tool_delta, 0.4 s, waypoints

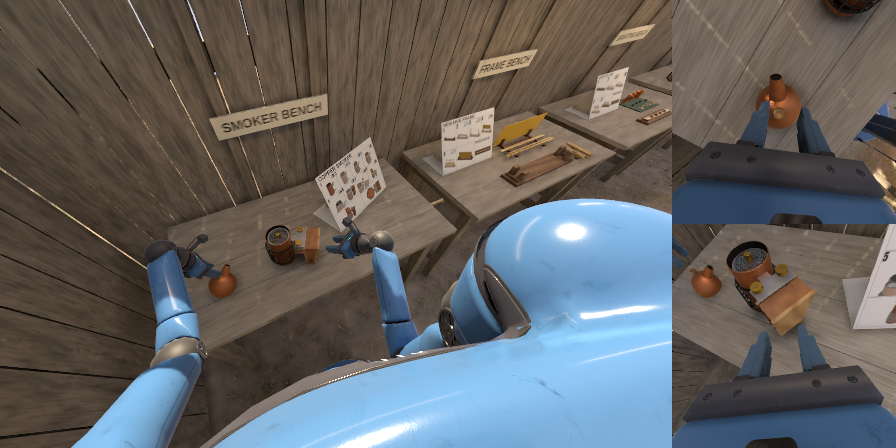R -11 708 453, -65 64 40, 51 0 86, 39. L -461 771 377, 18 96 22, 77 0 -63, 40. Base. Head -25 52. Camera 904, 0 79 61, 100 0 0

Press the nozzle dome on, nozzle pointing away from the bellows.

R499500500500501501500 L492498500498497501500 B500500500
